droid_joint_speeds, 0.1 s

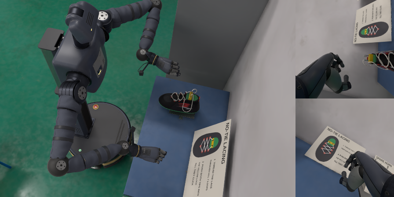R joints 21 79 -50 120 -12 -31 98, 526 -322 170, 49 17 -86, 87 -1 50, 5, tips 18 33 107, 18 61 108, 6 44 74, -10 40 66, -21 39 60. L joints 84 47 -110 136 -15 -81 56, 524 134 286, 80 31 -51, -56 69 -46, 16, tips 18 -25 106, 17 -68 108, 6 -44 74, -10 -40 66, -22 -40 59. Torso joints 759. Base. Camera 519 -818 1637, -8 48 -87, 97 23 4

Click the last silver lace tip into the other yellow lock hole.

done
